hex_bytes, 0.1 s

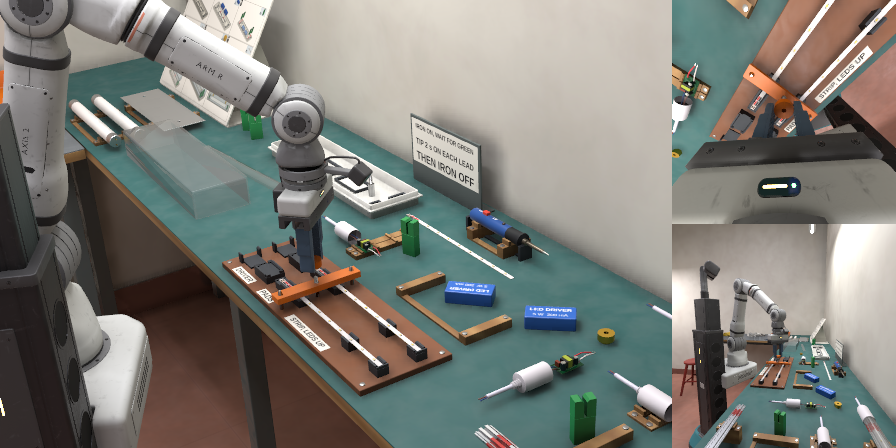R -92 687 1316, -1 100 0, -30 0 -95, 27. Base. Camera 761, -4 43 90, 100 8 0

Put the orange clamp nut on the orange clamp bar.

8007F88048028127FEFF0800800800
